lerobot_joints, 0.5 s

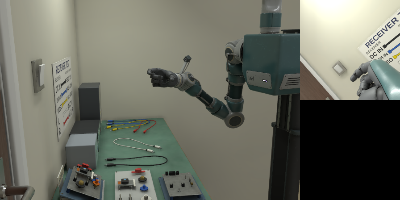R joints -13 17 18 139 -108 36 -137, 439 -142 342, 44 90 3, 86 -44 28, 50, tips 15 1 124, 15 90 124, 6 44 74, -10 40 66, -21 39 60. Torso joints 727. Base. Camera 874 922 495, -34 -92 -21, -94 35 -1
{"j1.pos": -13.0, "j2.pos": 16.9, "j3.pos": 18.3, "j4.pos": 139.4, "j5.pos": -108.0, "j6.pos": 36.1, "j7.pos": -136.9, "grip.pos": 52, "thumb_x.pos": 15.3, "thumb_y.pos": 1.4, "thumb_z.pos": 124.3, "index_x.pos": 15.1, "index_y.pos": 89.5, "index_z.pos": 123.8, "middle_x.pos": 6.0, "middle_y.pos": 43.7, "middle_z.pos": 74.4, "ring_x.pos": -10.0, "ring_y.pos": 39.8, "ring_z.pos": 66.2, "little_x.pos": -21.0, "little_y.pos": 39.2, "little_z.pos": 60.1, "t1.pos": 726.8, "forward.pos": 0.0, "left.pos": 0.0, "turn_left.pos": 0.0}

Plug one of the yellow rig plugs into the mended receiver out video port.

{"j1.pos": -13.0, "j2.pos": 16.8, "j3.pos": 18.2, "j4.pos": 139.5, "j5.pos": -108.0, "j6.pos": 36.1, "j7.pos": -136.9, "grip.pos": 19, "thumb_x.pos": 16.9, "thumb_y.pos": 24.4, "thumb_z.pos": 106.5, "index_x.pos": 17.1, "index_y.pos": 65.7, "index_z.pos": 107.7, "middle_x.pos": 5.8, "middle_y.pos": 43.1, "middle_z.pos": 75.2, "ring_x.pos": -10.0, "ring_y.pos": 39.9, "ring_z.pos": 66.0, "little_x.pos": -21.6, "little_y.pos": 39.4, "little_z.pos": 60.6, "t1.pos": 726.8, "forward.pos": 0.0, "left.pos": -0.1, "turn_left.pos": 0.0}
